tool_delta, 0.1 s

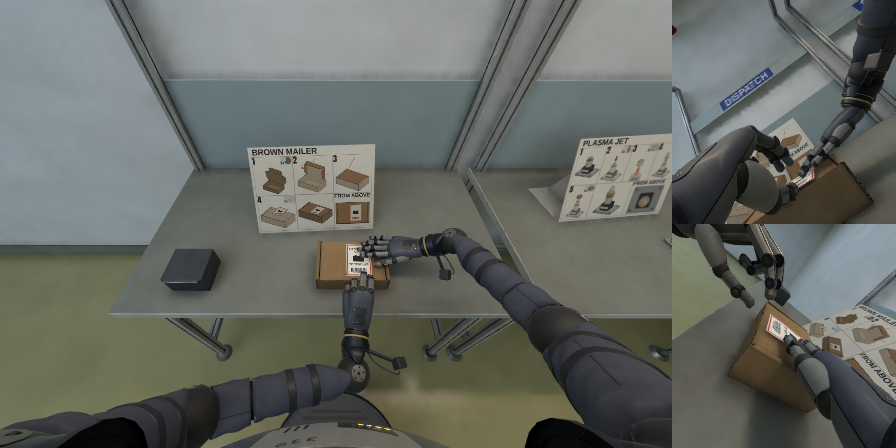R 167 708 421, -31 95 7, -94 -31 16, 29, tips 55 104 74, 27 143 98, 4 154 102, -18 144 98, -40 124 83. L 82 631 315, 11 50 86, -6 87 -50, 20, tips 15 -29 124, 24 -64 125, 6 -65 125, -10 -40 66, -21 -39 59. Base. Head 0 50. Camera 1543, 0 77 64, 100 0 0

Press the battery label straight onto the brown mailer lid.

R504507509507502501482t500500500i501493507m499487513r500492508l500500500 L490506481500500500530t500515500i500485500m500485500r500500500l500500500 B500500499
